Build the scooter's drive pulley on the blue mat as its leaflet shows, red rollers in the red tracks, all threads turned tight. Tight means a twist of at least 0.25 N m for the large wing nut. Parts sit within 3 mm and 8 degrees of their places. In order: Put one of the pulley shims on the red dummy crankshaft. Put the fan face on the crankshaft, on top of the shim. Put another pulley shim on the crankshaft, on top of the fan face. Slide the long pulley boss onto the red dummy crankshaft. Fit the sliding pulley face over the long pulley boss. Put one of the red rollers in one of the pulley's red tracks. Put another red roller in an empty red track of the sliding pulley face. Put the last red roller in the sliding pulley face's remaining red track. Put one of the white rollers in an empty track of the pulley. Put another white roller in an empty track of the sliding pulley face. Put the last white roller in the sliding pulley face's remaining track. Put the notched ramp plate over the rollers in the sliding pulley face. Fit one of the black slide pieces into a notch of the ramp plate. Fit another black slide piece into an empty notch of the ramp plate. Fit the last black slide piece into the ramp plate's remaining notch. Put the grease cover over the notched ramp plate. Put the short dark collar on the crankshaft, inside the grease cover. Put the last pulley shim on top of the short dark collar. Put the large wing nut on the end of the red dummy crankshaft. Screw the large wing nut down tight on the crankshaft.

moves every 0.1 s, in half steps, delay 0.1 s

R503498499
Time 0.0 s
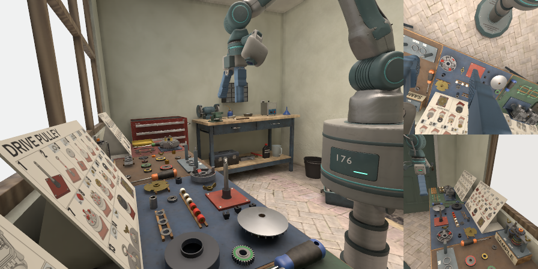C509 R529496418499600500546500411090e612385426

B501497500
B505489500
B511478500
B516466500
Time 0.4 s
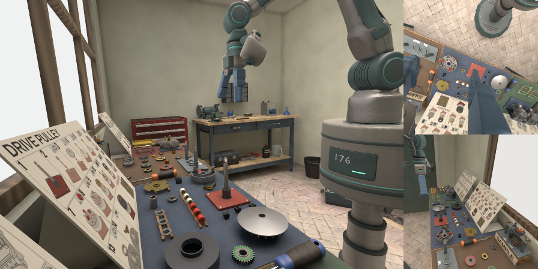C509 R527496420499600500546501411090e610385427

B521456500
B525448500
B528442500
B529438500
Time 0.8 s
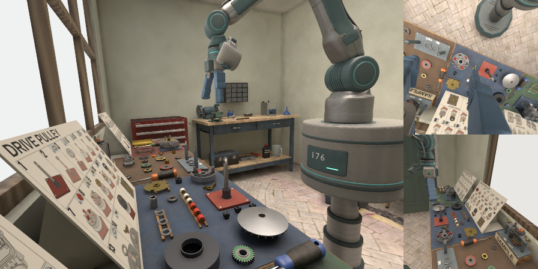C509 R508496434499600500546500411090e590385442

B529437499
R504496502 B529438499
B528442500
B525448500
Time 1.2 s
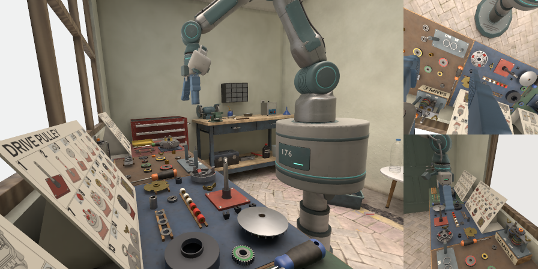C509 R488496450499600500546500411090e574385455

B521455500
B516464500
B511475500
B506488500
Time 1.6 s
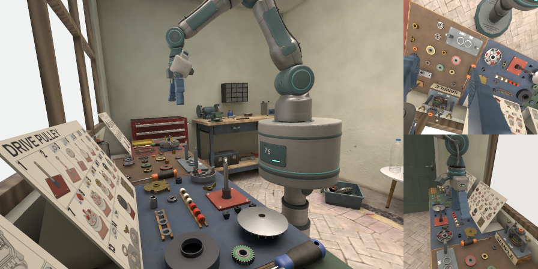C509 R473496461500600500546500411090e558384467

hold
hold
hold
hold
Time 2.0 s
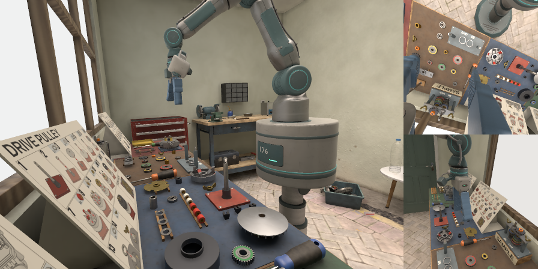C509 R473496462499600500546500411090e555384469

hold
hold
hold
R504500476500492500460
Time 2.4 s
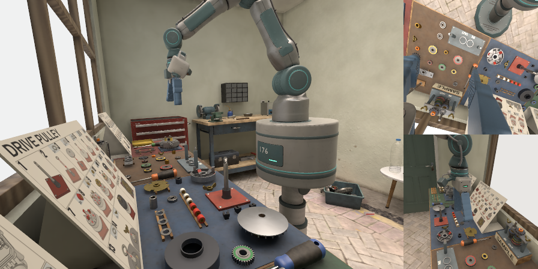C509 R472496462500600500546500411090e555385470

R502502447498482499460
R502504412498470499460
R501504392498458499462
R502506380497448497500
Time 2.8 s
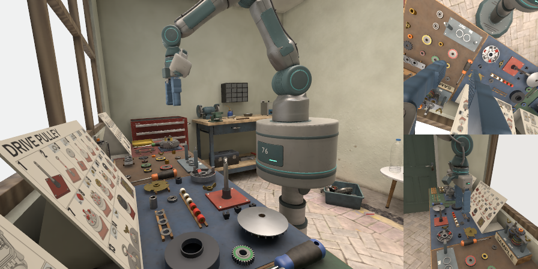C509 R472497450500600499559499419045e554385466

R502506375495442496500
R502508375495436496500
R503506376495434496500
R503506376496432494500
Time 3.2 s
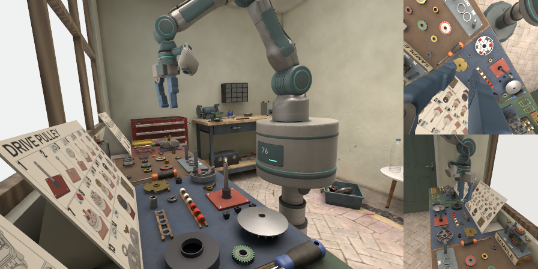C509 R472499425503600499587496450031e549389456

R503506376496432494500
R502508375496434494500
R501508377498436495500
R501508382498442495500
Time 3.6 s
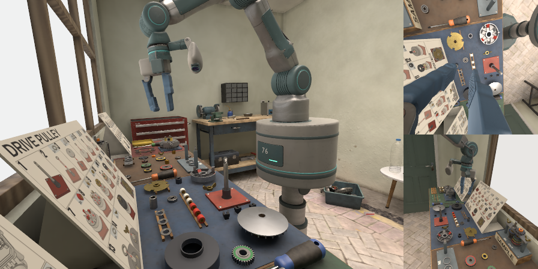C509 R472500399508600500600492495031e543396444

R501506386499448497500
R502504401499458497500
R501504418498468499500
R501502444498480499500
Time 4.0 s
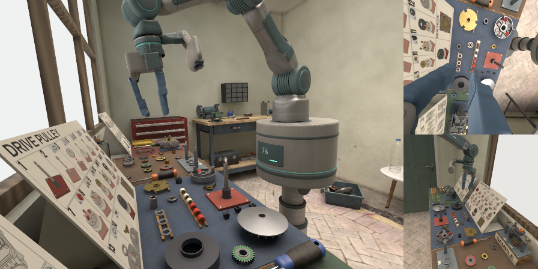C509 R472502377510599504595489529031e539406430

R502500464498488499500
R501498483
hold
hold
